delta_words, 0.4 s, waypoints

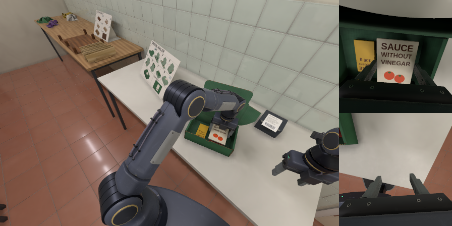R 412 499 150, 0 100 0, 90 -1 -43, 68. L 273 622 420, 0 100 -1, 89 0 -45, 89. Base. Camera 684, 0 74 67, 100 0 0

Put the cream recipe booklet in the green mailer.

R right 0 L left 1 down 26 tipaway 0 close 10 B500500500
